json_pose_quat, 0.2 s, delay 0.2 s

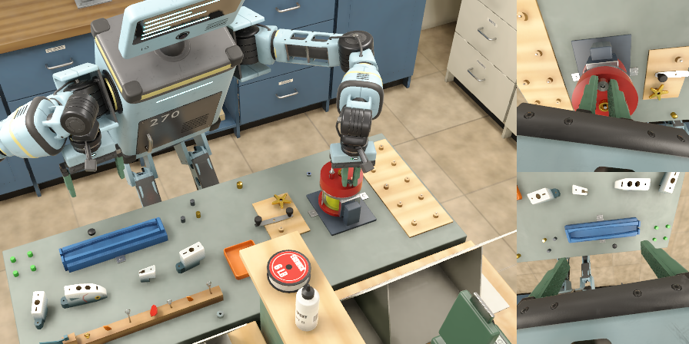R 374 -333 288, 0 -1 -100, -1 -100 1, 110. L 568 273 137, -1 0 -100, -44 -90 0, 17. Base. Camera 1527 -538 1424, -61 34 -71, 50 86 -2
{"right": {"position": [0.374, -0.333, 0.288], "rotation": [0.007, 1.000, -0.004, 0.000], "gripper": 0.110}, "left": {"position": [0.568, 0.273, 0.137], "rotation": [0.001, -0.974, 0.228, 0.003], "gripper": 0.017}, "base": [0.000, 0.000, 0.000]}

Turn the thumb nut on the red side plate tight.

{"right": {"position": [0.374, -0.332, 0.288]}, "left": {"position": [0.568, 0.274, 0.137], "rotation": [0.001, -0.992, 0.125, 0.003], "gripper": 0.032}}
